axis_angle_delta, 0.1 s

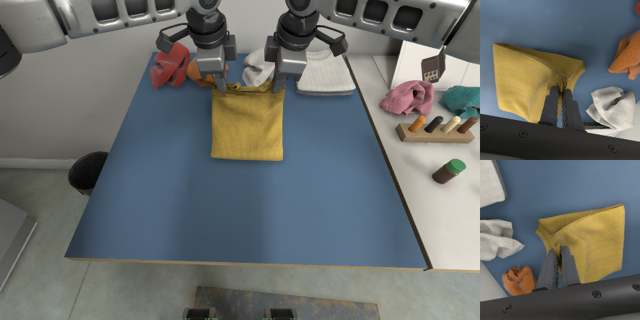R 566 -84 198, 19 10 -98, -98 2 -19, 8. L 570 43 198, 18 -11 -98, 98 -2 19, 8. Base. Head 0 55. Camera 112 0 543, 57 0 -82, 0 -100 0

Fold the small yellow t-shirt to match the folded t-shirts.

right position: 2.2 -0.1 -2.1; rotation: 0.01 -1.00 -0.02 3.0; gripper: 0.8
left position: 2.3 0.0 -2.1; rotation: -0.09 -0.99 0.10 3.1; gripper: 0.8
base: 0.0 0.0 0.0
